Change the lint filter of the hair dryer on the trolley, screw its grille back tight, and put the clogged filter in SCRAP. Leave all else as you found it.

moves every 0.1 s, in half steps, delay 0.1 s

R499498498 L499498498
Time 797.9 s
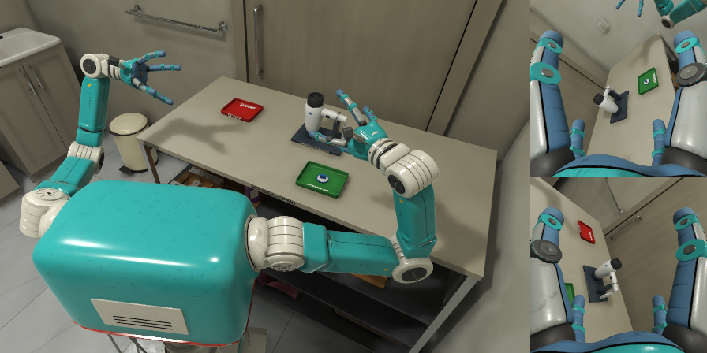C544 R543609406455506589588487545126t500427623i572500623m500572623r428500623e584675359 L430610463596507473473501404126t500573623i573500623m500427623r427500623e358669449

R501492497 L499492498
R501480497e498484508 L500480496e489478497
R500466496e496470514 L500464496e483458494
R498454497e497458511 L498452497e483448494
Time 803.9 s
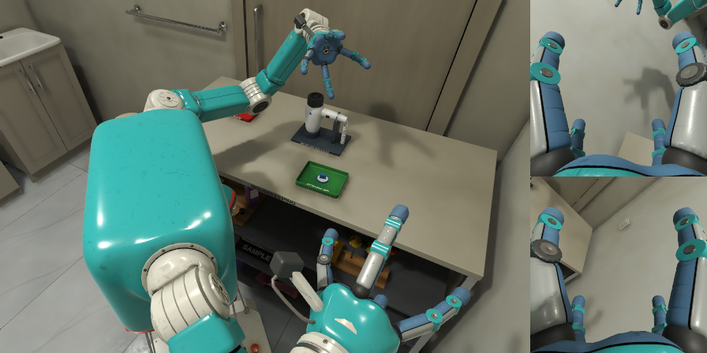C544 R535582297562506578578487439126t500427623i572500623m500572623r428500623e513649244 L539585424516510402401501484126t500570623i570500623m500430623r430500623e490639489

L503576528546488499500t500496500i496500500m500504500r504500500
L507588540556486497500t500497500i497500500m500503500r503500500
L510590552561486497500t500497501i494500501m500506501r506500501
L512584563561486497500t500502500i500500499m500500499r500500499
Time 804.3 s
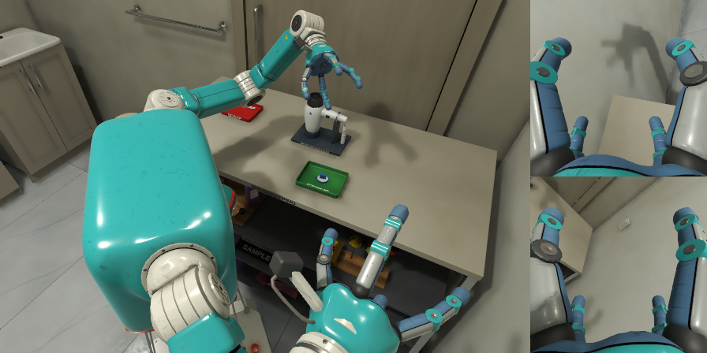C544 R534582297562506578578487439126t500427623i572500623m500572623r428500623e513649244 L541604431525544414403510477116t500565623i565500623m500435623r435500623e485636495

L511576575561484494500t500498501i494500501m500506501r506500501
L510566584561482494500t500488502i482500502m500518502r518500502
L511554593561482494500t500499500i501500500m500499500r499500500
L512542600559480493500t500502499
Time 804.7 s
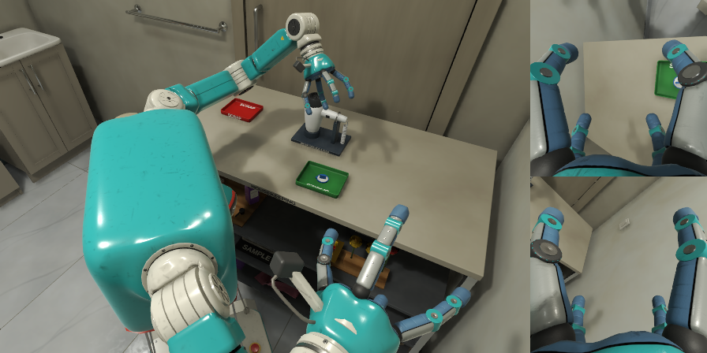C544 R534582297562506578578487439126t500427623i572500623m500572623r428500623e513649244 L544621449537576446407526473101t500559625i555500625m500445625r445500625e478630502

L511528605558480492500t500506498
L508514609556480493500
L506502608552478493500
L501500604541476499500
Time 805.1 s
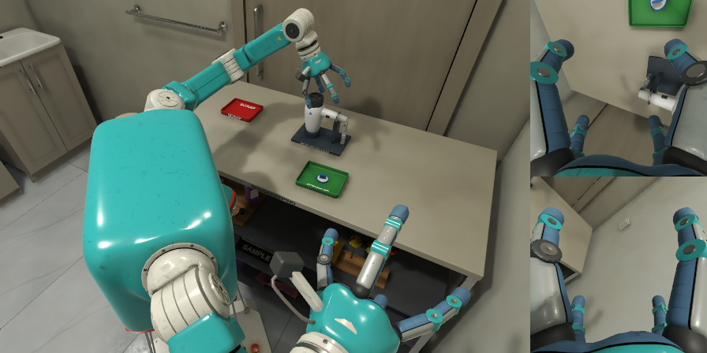C544 R534582297562506578578487439126t500427623i572500623m500572623r428500623e513649244 L547627474547588488413542474114t500564623i563500624m500437624r437500624e471623508

L489514592516474516500e481474511
Re500502500 L478530585495474535500e487472505
Re500502500 L473544583492476549500e499464498
L475550580494482552500e514462489
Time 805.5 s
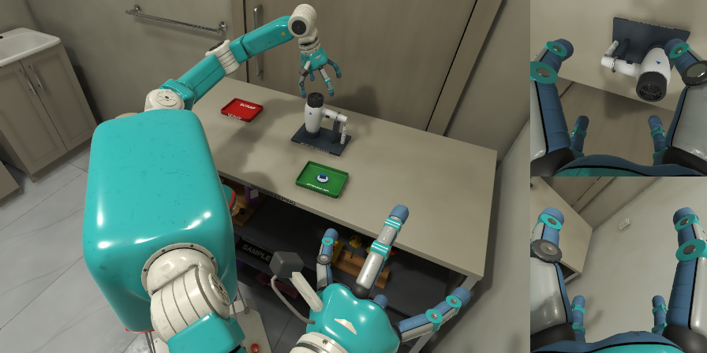C544 R534582297562506578578487439126t500427623i572500623m500572623r428500623e513649244 L544632495530595504413530462114t500564623i564500624m500436624r436500624e466617510

L493548574491486545500e528470481
L510542564490488531500e539478475
L518530550496492516500e535488477
L519520535e525498483
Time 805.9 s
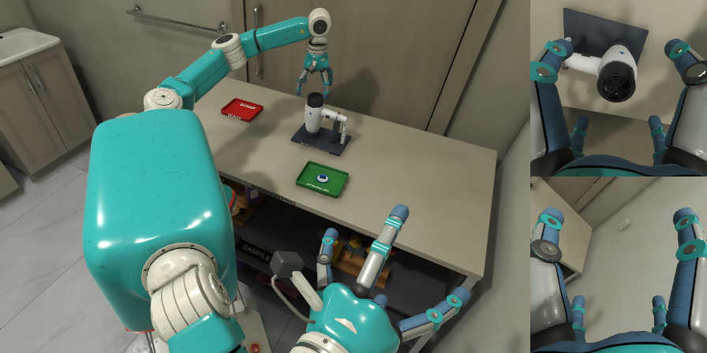C544 R535582297562506578578487439126t500427623i572500623m500572623r428500623e513649244 L543643510501600500412501452114t500564623i564500624m500436624r436500624e472610506

L512506516
hold
hold
hold
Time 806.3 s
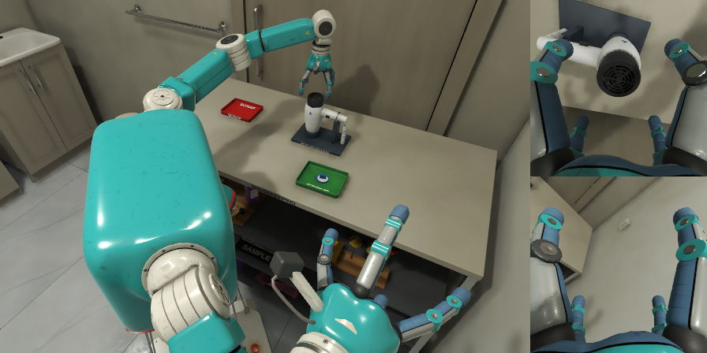C544 R535582297562506578578487439126t500427623i572500623m500572623r428500623e513649244 L545645513500600500413500451114t500564623i564500624m500436624r436500624e475610504

hold
hold
hold
L497496499
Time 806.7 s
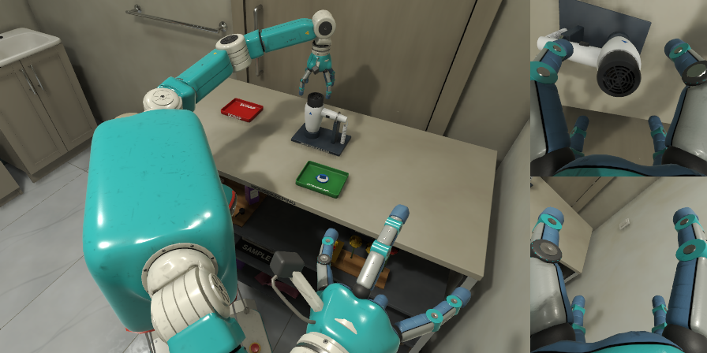C544 R535582297562506578578487439126t500427623i572500623m500572623r428500623e513649244 L545645513500600500413500451114t500564623i564500624m500436624r436500624e475610504

hold
hold
L499502503500512500500t500498500i499500500m500501500r501500500
L500508504500524500500t500489500i491500500m500509500r509500500
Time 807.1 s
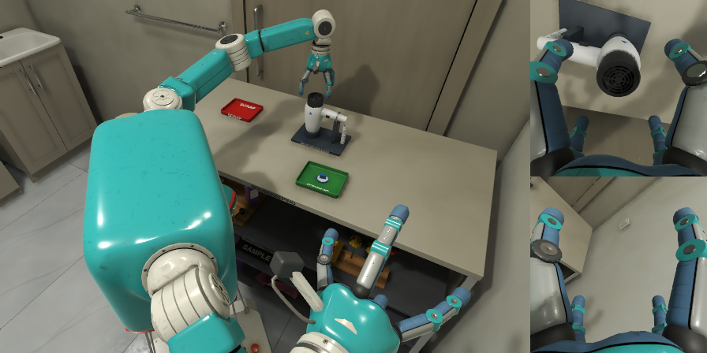C544 R535582297562506578578487439126t500427623i572500623m500572623r428500623e513649244 L545645513500600500412500452114t500564623i564500624m500436624r436500624e475610504

L501522502498528501500t500487500i489500500m500511500r511500500
L501534502498528501500i489500500m500511500r511500500
L499536503500518500500t500494500i489500500m500511500r511500500
L498532501t500497500i489500500m500511500r511500500
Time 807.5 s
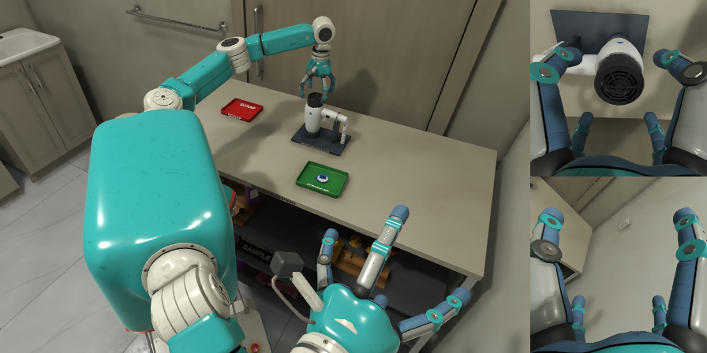C544 R535582297562506578578487439126t500427623i572500623m500572623r428500623e513649244 L545651514500600499404499471091t500552623i553500624m500447624r447500624e475612504

L497526499t500497500i489500500m500511500r511500500
L499518498t500495500i489500500m500511500r511500500
Lt500493500i488500500m500512500r512500500
L499500498t500492500i488500500m500512500r512500500
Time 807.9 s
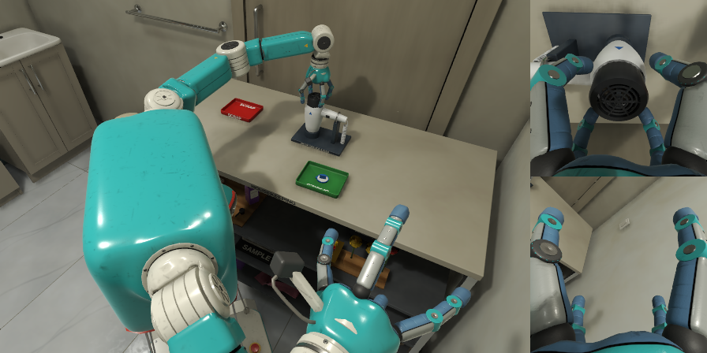C544 R535582297562506578578487439126t500427623i572500623m500572623r428500623e513649244 L545656514500600500404499472074t500547623i541500624m500459624r459500624e474615505

Lt500489500i488500500m500512500r512500500
Lt500488500i494500500m500506500r503500500
Lt500488500i499500499m500501499r500500499
Lt500498500i493500498m500507498r508500498
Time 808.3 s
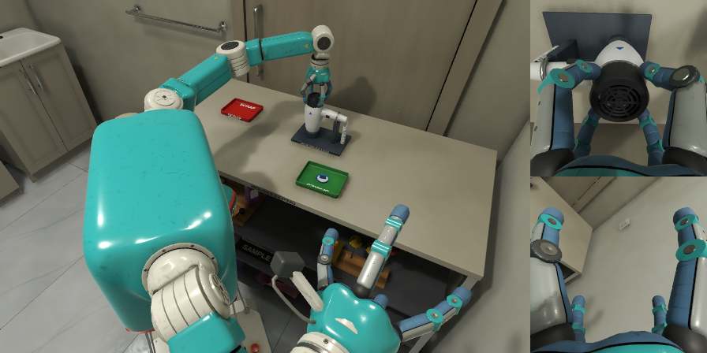C544 R535582297562506578578487439126t500427623i572500623m500572623r428500623e513649244 L545656514500600500404500472055t500535623i533500624m500466624r465500624e474615505

L498498501t500492497i480500493m500521493r522500493
Lt500483492i467500485m500535484r535500485
Lt500476489i460500478m500540478r540500479
Lm500539479
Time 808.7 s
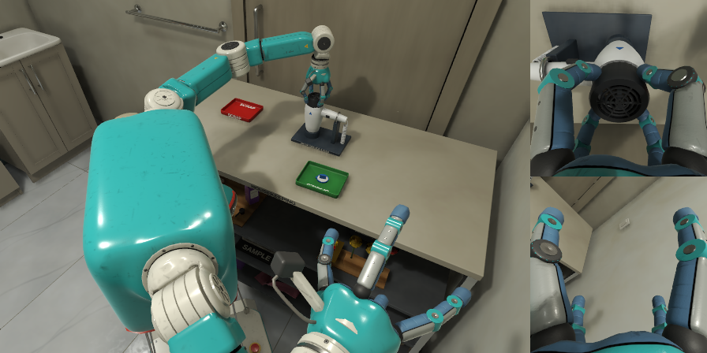C544 R535582297562506578578487439126t500427623i572500623m500572623r428500623e513649244 L545656514500600500404499472052t500533623i532500623m500468623r467500624e474615505

Lm500538479
Li462500479
hold
hold
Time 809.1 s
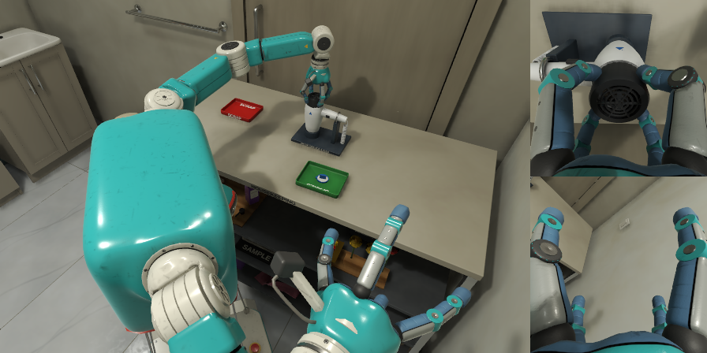C544 R535582297562506578578487439126t500427623i572500623m500572623r428500623e513649244 L545656514500600500404500472051t500533622i532500623m500468623r467500623e474615505

hold
L497494499
hold
hold
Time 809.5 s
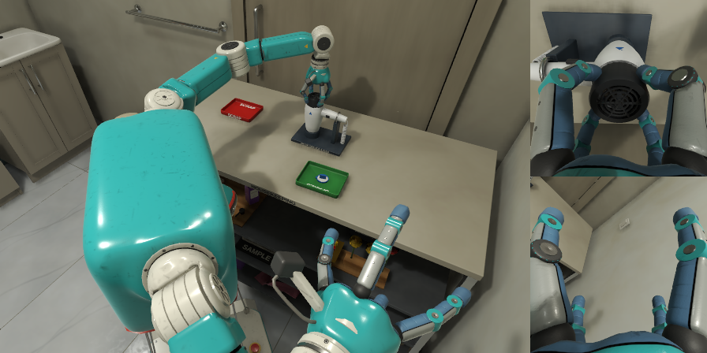C544 R535582297562506578578487439126t500427623i572500623m500572623r428500623e513649244 L545656514500600500404500472051t500533622i532500623m500468623r467500623e474615505

L497494499500480500500
L497494499500456500500
L497494499500428500500
L497494499500406500500
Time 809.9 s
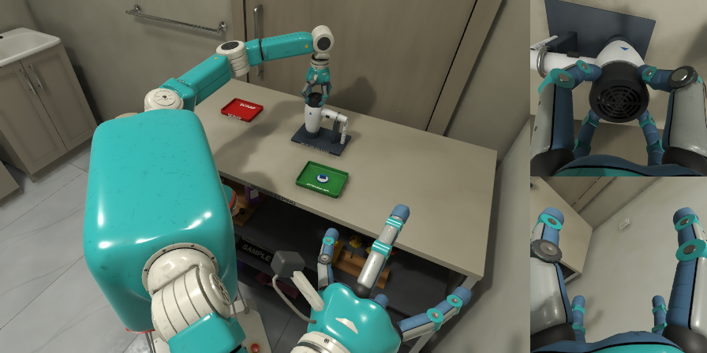C544 R535582297562506578578487439126t500427623i572500623m500572623r428500623e513649244 L545656514500600500413500451051t500533622i532500623m500468623r467500623e474615505

L498492501500396500500
L498492501500394500500
L498492501500394500500
L498492501500394500500
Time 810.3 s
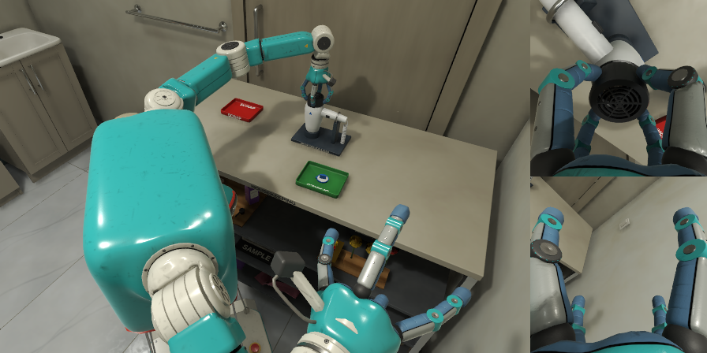C544 R535582297562506578578487439126t500427623i572500623m500572623r428500623e513649244 L545656514500600500471500404051t500533622i532500623m500468623r467500623e474615505

L498492501500394500500
L498492501500394500500
L498492501500394500500
L498492501500394500500
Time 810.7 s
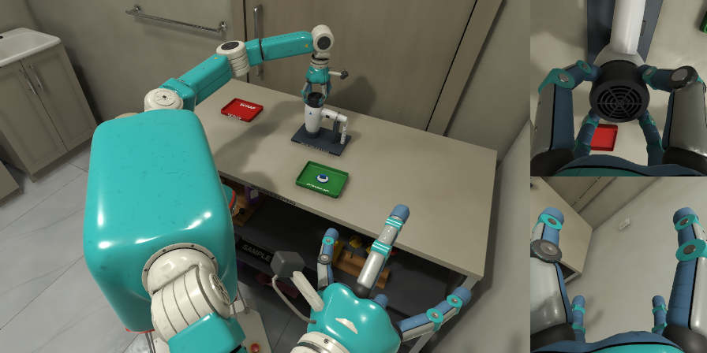C544 R535582297562506578578487439126t500427623i572500623m500572623r428500623e513649244 L545656514500600499549500413051t500533622i532500623m500468623r467500623e474615505

L498492501502394499500
L498492501502394499500
L498492501500394500500
L498492501500394500500
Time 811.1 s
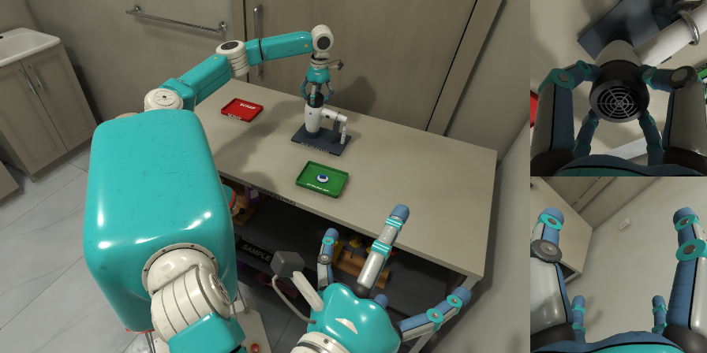C544 R535582297562506578578487439126t500427623i572500623m500572623r428500623e513649244 L545656514500600500597500474051t500533622i531500623m500468623r467500623e474615505

L498492501500394500500
L498492501500394500500
L498492501500394500500
L498492501501394502500
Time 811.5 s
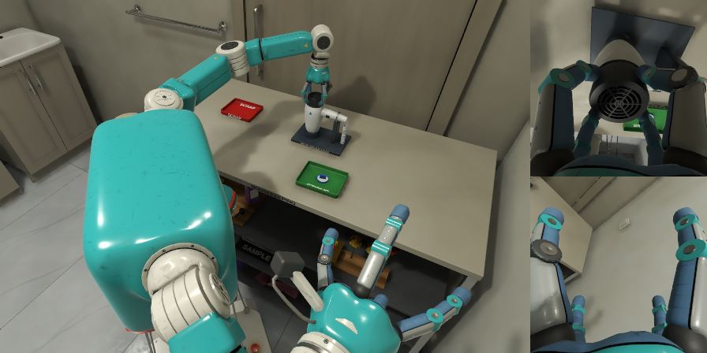C544 R535582297562506578578487439126t500427623i572500623m500572623r428500623e513649244 L545656514500600499586500551051t500532622i532500623m500468623r467500623e474615505

L498490501501394502500
L498490501502394499500
L497490502502394499500
L497490502500394500500t500478491i462499479r539499479
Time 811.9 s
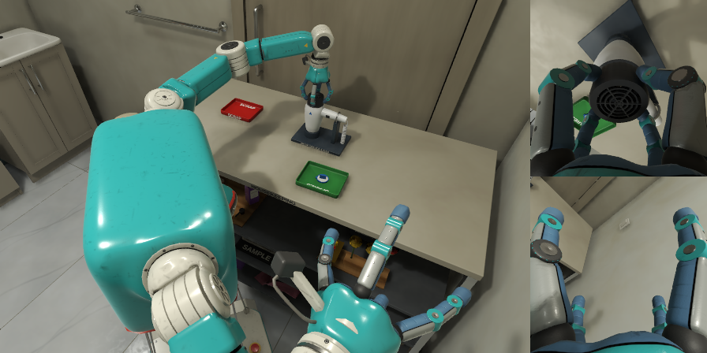C544 R535582297562506578578487439126t500427623i572500623m500572623r428500623e513649244 L545656514500600500524500597051t500532622i532500623m500468623r467500623e474615505

L498490501500394500500i462499479r539499479
L497490502500394500500i462499479r539499479
L497490502500394500500i462499479r539499479
L498490501501394502500i462499479m501538479r539499479
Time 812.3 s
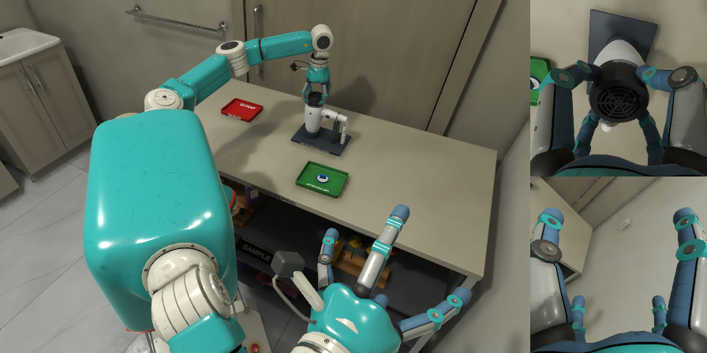C544 R535582297562506578578487439126t500427623i572500623m500572623r428500623e513649244 L545656514500600499447501585051t500532622i532500623m500468623r467500623e474615506

L498490501501394502500i462499479m501538479r539499479
L497490502500402500500i462498480m501538479r539498479
L497490502500438500500i462498480m501538479r539498479
Li462498479m501538479r539498479
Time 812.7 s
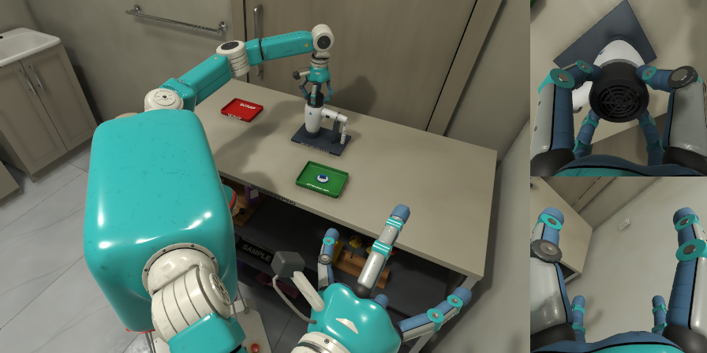C544 R535582297562506578578487439126t500427623i572500623m500572623r428500623e513649244 L545655514500600499404500528051t500532622i532500623m500468623r467500623e474615505

L496490500500496500500i462498479m501538479r539498479
Li462498479m501538479r539498479
Li462498479m501538479r539498479
Lt500483493i469499486m501531486r531499486
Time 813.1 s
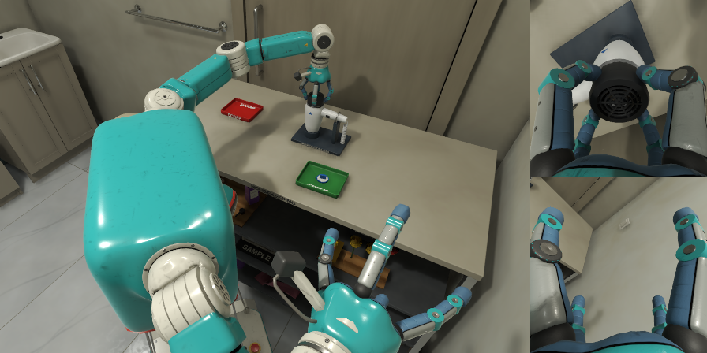C544 R535582297562507578578487439126t500427623i572500623m500572623r428500623e513649244 L545655514500600499403500524051t500532622i532500623m500468623r467500623e474615505

L497490502500500500500t500494498i489499497m500511497r511499497
Lt500501500i501500500m500499500r499500500
L496490500t500502500i502500500m500498500r498500500
L496490500500508500500t500503500i502500500m500497500r497500500
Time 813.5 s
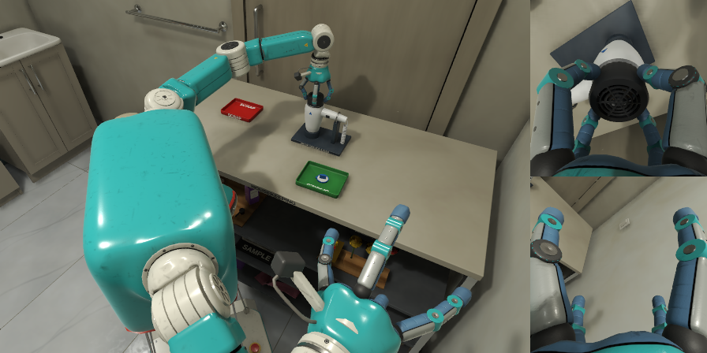C544 R535582297562506578578487439126t500427623i572500623m500572623r428500623e513649244 L545655514500600499403500523055t500534622i534500624m500466624r466500624e474615505

L497494499500548500500t500504500i503500500m500497500r496500500
L499498498500588500500t500505500i507500499m500494499r494500499
L499500498500606500500i505500499m500494499
L499500498500608500500t500502501m500496500r497500500
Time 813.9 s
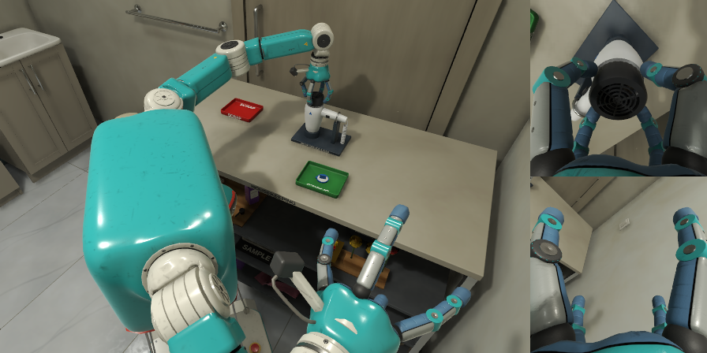C544 R535582297562506578578487439126t500427623i572500623m500572623r428500623e513649244 L545654514500600500422500563064t500538622i538500623m500461623r461500623e474615505

L497498499500608500500t500501501i501500500m500499500r499500500
L498498501500610500500
L500498500499610498500m500501500
L499498498499608498500
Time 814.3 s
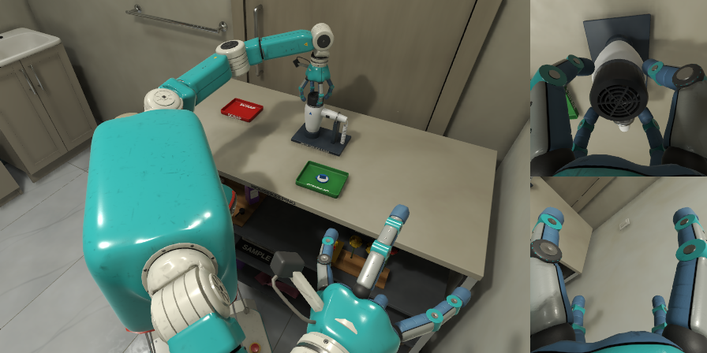C544 R535582297562506578578487439126t500427623i572500623m500572623r428500623e513649244 L545655514500600500493500600068t500540623i540500623m500459623r459500623e474615505

L497496499500608500500
L498496501500610500500
L500498500500610500500
L499498498500608500500
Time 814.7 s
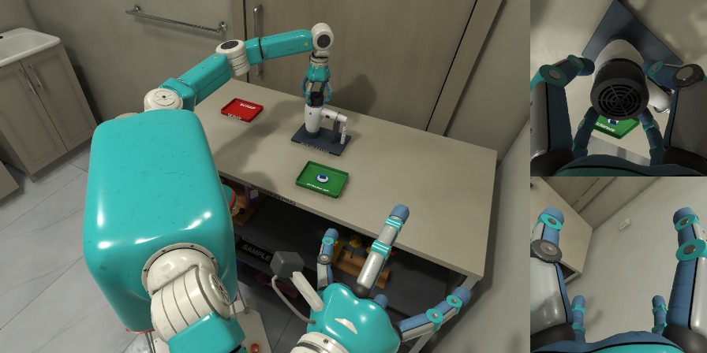C544 R535582297562506578578487439126t500427623i572500623m500572623r428500623e513649244 L545655514500600499569501573067t500540623i540500623m500459623r460500623e474614505

L499496498499608498500
L497496499499610498500
L498498501500610500500
L500498500500608500500
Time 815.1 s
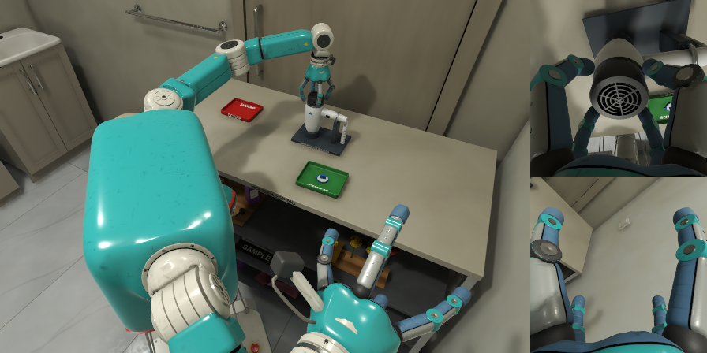C544 R535582297562506578578487439126t500427623i572500623m500572623r428500623e513649244 L545655514500600499600500499067t500540623i540500623m500459623r460500623e474614505

L499498498499608498500
L497498499499610498500
L498496501500610500500
L500496500500608500500
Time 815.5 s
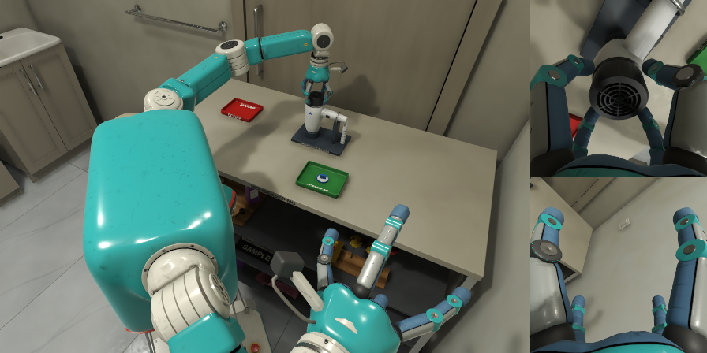C544 R535582297562506578578487439126t500427623i572500623m500572623r428500623e513649244 L545655514500600499567500426067t500540623i540500623m500459623r460500623e474614505

L499498498500608500500
L497498499500610500500
L498498501499610498500
L500498500499608498500
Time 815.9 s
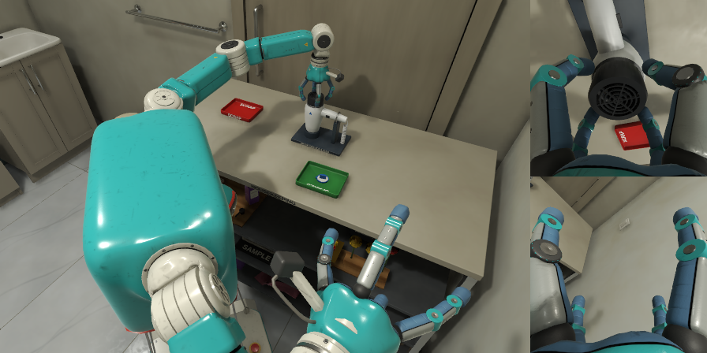C544 R535582297562506578578487439126t500427623i572500623m500572623r428500623e513649244 L545655514500600500491500400067t500540623i540500623m500459623r460500623e474614505

L500498500500608500500
L497496499500608500500
L497496499500610500500
L499498498500602500500
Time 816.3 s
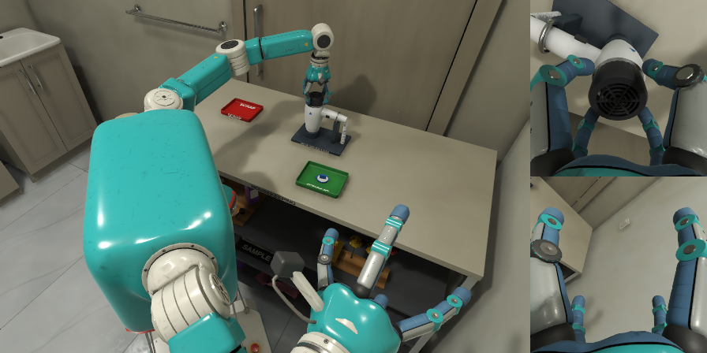C544 R535582297562506578578487439126t500427623i572500623m500572623r428500623e513649244 L545655514500600500421500438067t500540623i540500623m500459623r460500623e474614505

L500498500500562500500
L500496500500522500500
hold
hold
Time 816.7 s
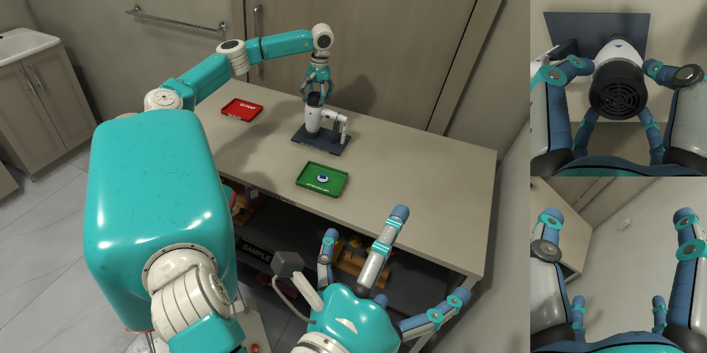C544 R535582297562506578578487439126t500427623i572500623m500572623r428500623e513649244 L545655514500600500404500473067t500540623i540500623m500459623r460500623e474614505

hold
hold
L499498498
L499500498
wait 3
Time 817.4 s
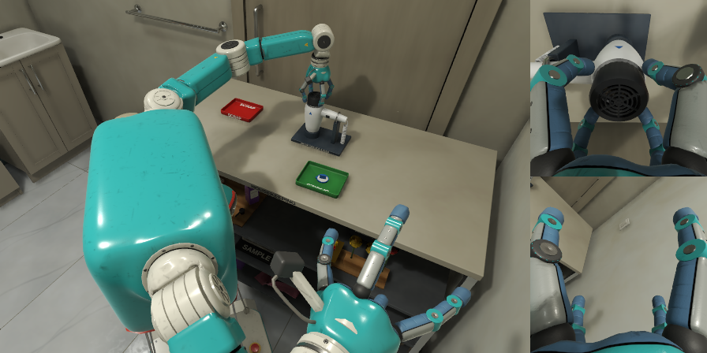C544 R535582297562506578578487439126t500427623i572500623m500572623r428500623e513649244 L545655514500600500404500472067t500540623i540500623m500459623r460500623e474614505

Lt500491500i492500500m500509500r508500500
Lt500488500i488500500m500512500r512500500
Li488500500m500512500r512500500
Lt500494498i491500498m500509498r509500498
Lt500485494i479500492m500522492r522500492
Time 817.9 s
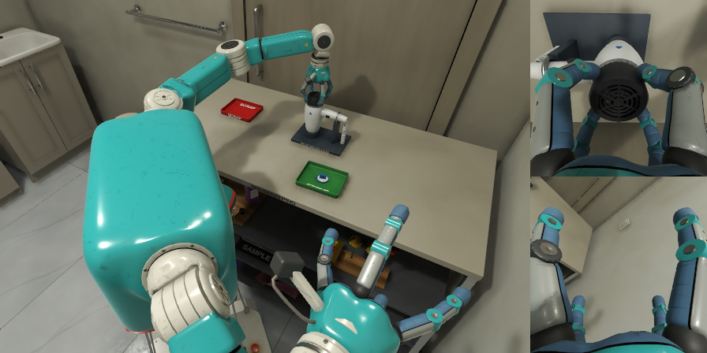C544 R535582297562506578578487439126t500427623i572500623m500572623r428500623e513649244 L545655514500600500404500472054t500533624i534500624m500466624r466500624e474614505

Lt500475488i467500483m500535482r534500482
L500496500500476500500t500474488i466500482m500535482r535500482
L500496500500432500500
L499494498500402500500
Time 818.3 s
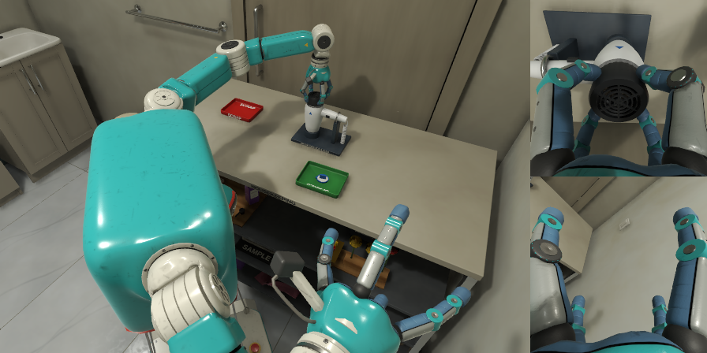C544 R535582297562506578578487439126t500427623i572500623m500572623r428500623e513649244 L545655514499600500406499466051t500532623i532500623m500467623r467500623e474614505

L499494498500392500500
L500494500500390500500
L497494499502390499500
L497494499502392499500
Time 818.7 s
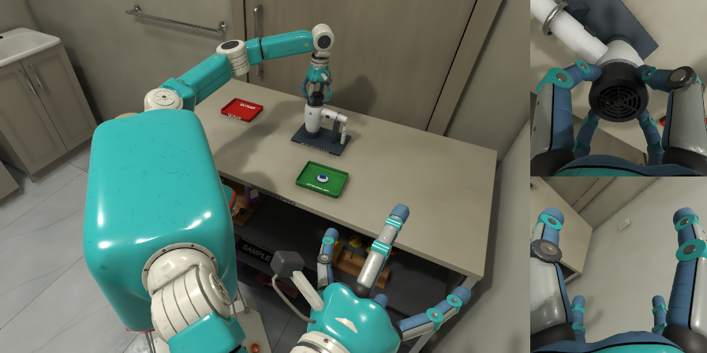C544 R535582297562506578578487439126t500427623i572500623m500572623r428500623e513649244 L545655514499600499457499410051t500532623i532500623m500467623r467500623e474614505

L498494501500392500500
L497494499500390500500
L497494499500390500500
L497494499500392500500
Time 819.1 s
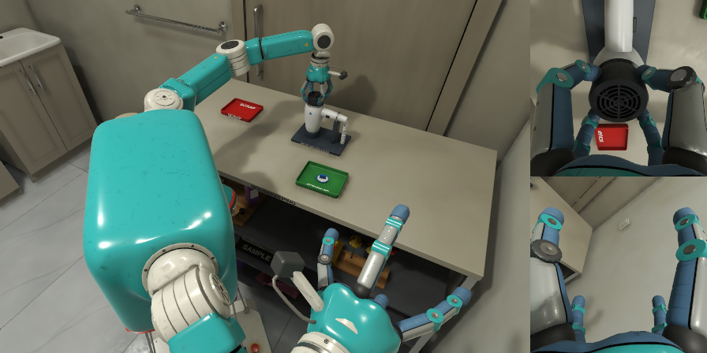C544 R535582297562506578578487439126t500427623i572500623m500572623r428500623e513649244 L545655514500600500537500407051t500532623i532500623m500467623r467500623e474614505

L497492499500392500500
L499492498500390500500
L499492498500390500500
L499492498500390500500
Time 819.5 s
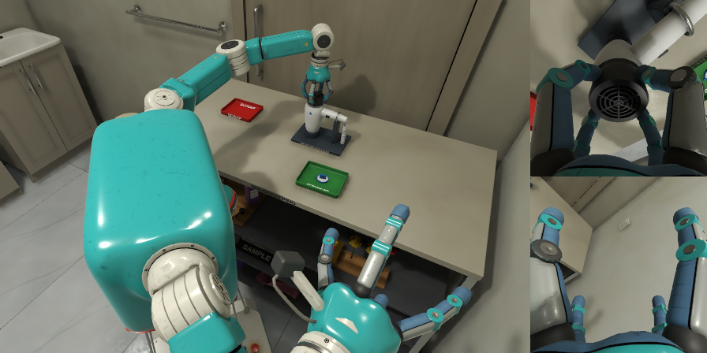C544 R535582297562506578578487439126t500427623i572500623m500572623r428500623e513649244 L545655514500600499593500464051t500532623i532500623m500467623r467500623e474614505

L499492498500392500500
L499492498501392502500
L499492498501390502500
L499492498500390500500
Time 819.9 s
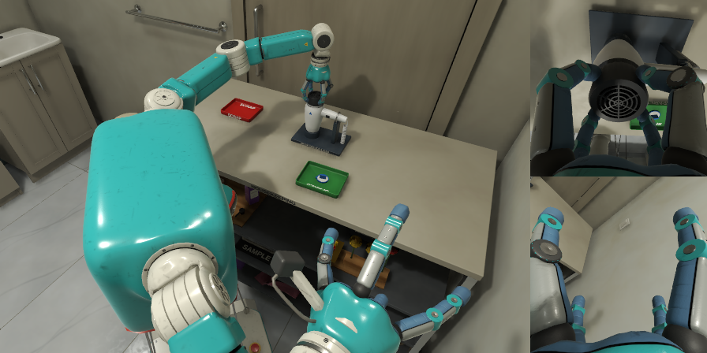C544 R535582297562506578578487439126t500427623i572500623m500572623r428500623e513649244 L545655514500600500590500543051t500532623i532500623m500467623r467500623e474614505

L499492498500392500500
L499492498500392500500
L499492498500390500500
L499492498500390500500
